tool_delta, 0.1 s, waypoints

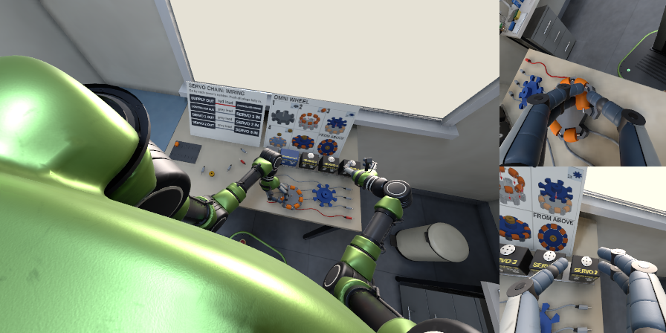R 475 742 379, 24 53 81, 95 -28 -10, 43, tips 0 -30 145, 12 29 147, -12 29 147. L 154 884 255, 56 67 -48, -82 55 -20, 8, tips 0 14 144, 12 -6 144, -12 -16 147. Base. Camera 939, 0 90 44, 100 0 0

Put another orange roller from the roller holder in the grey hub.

R500499500501500500500t500500500i500500500m500500500 L498502505498502503492t500495499i500500500m500512496 B500500500
